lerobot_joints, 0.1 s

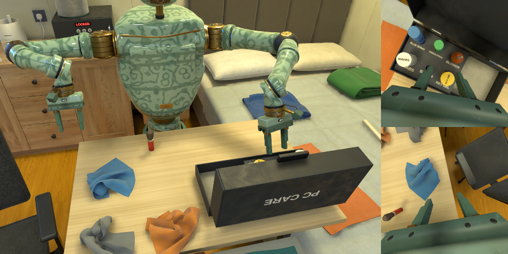R joints 109 88 -94 133 -128 100 -166, 402 -369 195, 27 0 -96, 1 -100 0, 60. L joints 111 49 -108 89 -123 82 -146, 617 322 159, 32 8 -94, 26 -97 0, 55. Torso joints 272. Base. Camera 1304 -125 811, -79 16 -59, 20 98 0
{"right_j1.pos": 109.4, "right_j2.pos": 88.1, "right_j3.pos": -93.5, "right_j4.pos": 133.2, "right_j5.pos": -127.6, "right_j6.pos": 99.7, "right_j7.pos": -165.5, "right_grip.pos": 54, "left_j1.pos": 110.5, "left_j2.pos": 48.8, "left_j3.pos": -107.7, "left_j4.pos": 88.7, "left_j5.pos": -122.8, "left_j6.pos": 81.6, "left_j7.pos": -145.7, "left_grip.pos": 50, "t1.pos": 271.6, "forward.pos": 0.0, "left.pos": 0.0, "turn_left.pos": 0.0}

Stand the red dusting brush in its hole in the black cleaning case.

{"right_j1.pos": 109.4, "right_j2.pos": 88.1, "right_j3.pos": -93.5, "right_j4.pos": 133.2, "right_j5.pos": -127.7, "right_j6.pos": 99.7, "right_j7.pos": -165.5, "right_grip.pos": 54, "left_j1.pos": 111.7, "left_j2.pos": 52.3, "left_j3.pos": -107.6, "left_j4.pos": 99.1, "left_j5.pos": -124.5, "left_j6.pos": 80.2, "left_j7.pos": -145.3, "left_grip.pos": 50, "t1.pos": 271.6, "forward.pos": -0.1, "left.pos": 0.0, "turn_left.pos": 0.0}
